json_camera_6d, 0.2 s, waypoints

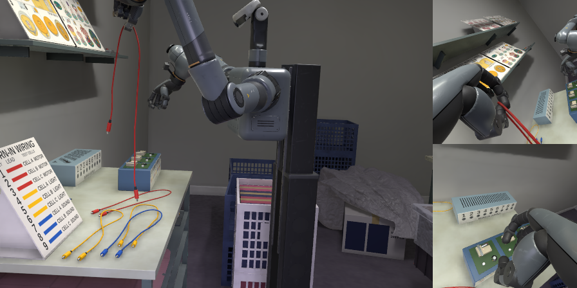R -238 -136 1806, -26 96 -10, -63 -9 77, 10, tips 17 28 108, 26 65 109, 6 43 75, -13 40 67. L -245 -319 1250, -29 73 62, 35 68 -64, 0, tips 14 -44 107, 24 -47 108, 6 -45 63, -14 -43 56. Base. Camera 1307, 4 -99 -16
{"right": {"position": [-0.238, -0.136, 1.806], "rotation": [-0.735, -0.262, -0.625, -0.627, -0.087, 0.774], "gripper": 0.010, "thumb": [0.017, 0.028, 0.108], "index": [0.026, 0.065, 0.109], "middle": [0.006, 0.043, 0.075], "ring": [-0.013, 0.040, 0.067]}, "left": {"position": [-0.245, -0.319, 1.250], "rotation": [0.890, -0.032, 0.456, 0.353, 0.683, -0.640], "gripper": 0.000, "thumb": [0.014, -0.044, 0.107], "index": [0.024, -0.047, 0.108], "middle": [0.006, -0.045, 0.063], "ring": [-0.014, -0.043, 0.056]}, "base": [0.000, 0.000, 0.000]}

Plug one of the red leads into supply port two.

{"right": {"position": [-0.237, -0.136, 1.806], "rotation": [-0.735, -0.263, -0.625, -0.627, -0.087, 0.774], "gripper": 0.010, "thumb": [0.017, 0.027, 0.108], "index": [0.025, 0.066, 0.109], "middle": [0.006, 0.043, 0.075], "ring": [-0.013, 0.040, 0.067]}, "left": {"position": [-0.244, -0.319, 1.251], "rotation": [0.889, -0.031, 0.456, 0.352, 0.683, -0.640], "gripper": 0.000, "thumb": [0.020, -0.054, 0.101], "index": [0.023, -0.037, 0.100], "middle": [0.006, -0.045, 0.063], "ring": [-0.013, -0.043, 0.056]}, "base": [0.000, 0.000, 0.000]}
